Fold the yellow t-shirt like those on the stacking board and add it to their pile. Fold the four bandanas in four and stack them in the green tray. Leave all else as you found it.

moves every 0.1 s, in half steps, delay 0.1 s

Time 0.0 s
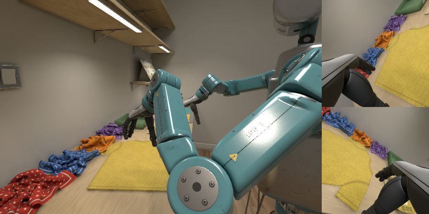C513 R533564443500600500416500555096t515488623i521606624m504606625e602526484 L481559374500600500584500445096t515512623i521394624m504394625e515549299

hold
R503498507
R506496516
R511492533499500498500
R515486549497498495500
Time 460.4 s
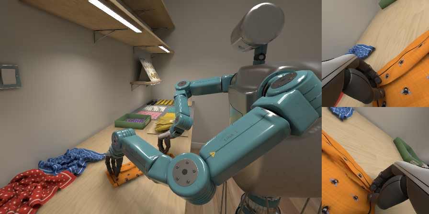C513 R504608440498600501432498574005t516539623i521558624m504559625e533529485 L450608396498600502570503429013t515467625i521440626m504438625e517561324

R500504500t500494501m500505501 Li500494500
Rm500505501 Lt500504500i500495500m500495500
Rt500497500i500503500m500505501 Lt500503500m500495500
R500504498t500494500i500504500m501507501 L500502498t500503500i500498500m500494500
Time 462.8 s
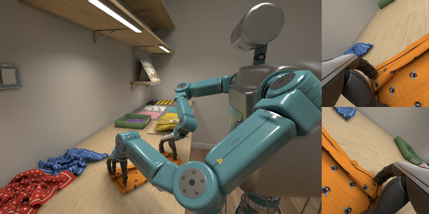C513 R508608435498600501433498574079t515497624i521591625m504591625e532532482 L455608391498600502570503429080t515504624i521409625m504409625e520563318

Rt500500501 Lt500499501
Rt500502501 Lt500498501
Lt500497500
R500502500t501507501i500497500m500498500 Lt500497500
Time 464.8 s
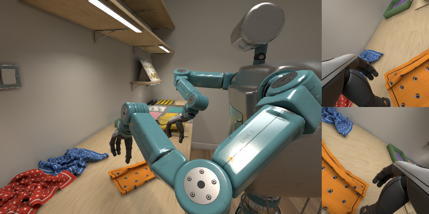C513 R516581426499600501432498574060t515510625i521584625m504585625e527511475 L463581382498600502570503429058t515489624i521416625m504415625e518555306

R500500500 Lt500502500
hold
Rt500502500i500497500m500497500 L500500502t500497500i500503500m500503500
R497500503500496500500t500505500i500495500m500495500 L497500505500496500500t500495500i500505500m500505500
R493500504500490500500i500495500m500495500 L494500509500492500500m500505500
R489500510500482500500t500504500i500495500m500495500 L493500513500486500500t500495500i500505500m500505500
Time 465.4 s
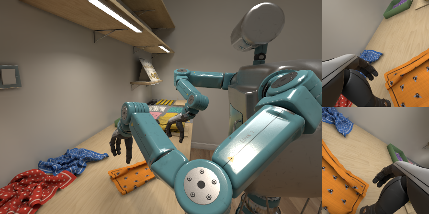C513 R516581426499600501432498573059t515510625i521583625m504583625e528511475 L463581382498600502571503429058t515490624i521417625m504417625e518555307

R485500513500476500500t500504500i500495500m500495500 L490500518500482500500t500496500i500505500m500505500
R482502516500470500500t500504500 L486500523500478500500t500496500
R479502518500466500500i500498500m500499500 L486500525500474500500t500498500i500502500m500501500
R477502517500462500500t500507499i500495499m500497499 L486502525500472500500t500493499i500504499m500502499
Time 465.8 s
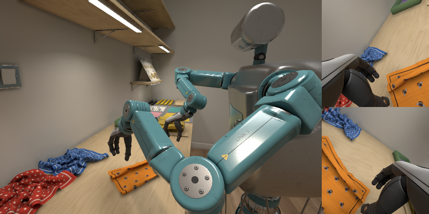C513 R513581429499600501421498561048t515515625i521577625m504577625e530509481 L460581386498600502579503439047t515485624i521423625m504423625e517556311

R479502518500462502500t500501500i500499500m500499500e524480545 L486502525500470500500t500499500i500501500m500501500
R480502516500462502500i500501500 L486504523500470500500i500499500
R480502516500464500500m500501500 L488502524500472502500
R482502514500464500500 L489504522500472502500i500499500
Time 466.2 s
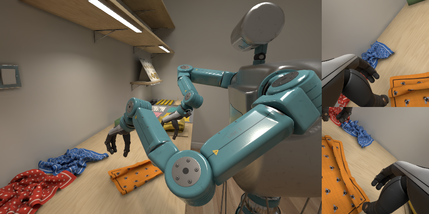C513 R508581432498600501407497537043t515518624i521575625m504576625e534505490 L457581391498600501590502457043t515482624i521425625m504424625e515557320

R484504515500462500500 L489504520500472500500
R484506515498462500500 L490506518498470500500
R484504515498464500500e530492536 L490506518500470500500
R485504513500464502500e528488531 L490506518500472500500
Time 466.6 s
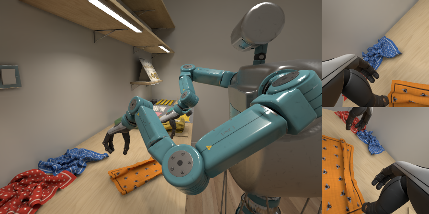C513 R505582435498600500401498511045t515517625i521577625m504577625e541504499 L455582395498600500597502476044t515483624i521424625m504424625e514557328

R487506509500462500500 L490506516500472500500
R487508509500462500500 L492506515500472500500
R487508509500464500500 L494508515500472500500
R489508510500464500500e525506526 L493510513500472502500
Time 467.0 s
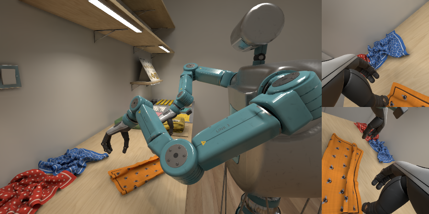C513 R502583438498600500401498484045t515517625i521577625m504577625e546503505 L453583399498600500600502497044t515483624i521424625m504424625e513557336

R490510508498464500500e523514524 L493510511500472502500
R492512506498462500500 L494510509500470500500
R492512506500462500500e512500511 L496512509500470500500
R495512505500462500500e507502506 L496514507500472500500
